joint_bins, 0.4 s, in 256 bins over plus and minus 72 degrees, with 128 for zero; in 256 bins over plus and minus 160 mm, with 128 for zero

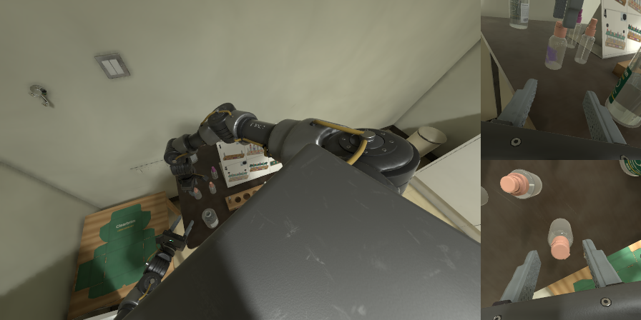R joints 68 10 -109 64 -60 -10 97, 528 -132 107, 0 0 -100, -74 67 0, 53. L joints 19 16 -76 56 8 28 -151, 443 -6 50, 46 -86 -22, -88 -47 0, 58. Torso joints 928. Base. Head -44 54. Camera 102 -51 864, 42 -41 -81, -70 -72 0

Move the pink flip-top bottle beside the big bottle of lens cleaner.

128 125 116 123 138 135 99 31 128 128 128 128 128 128 128 134 128 128 128 128 128 128
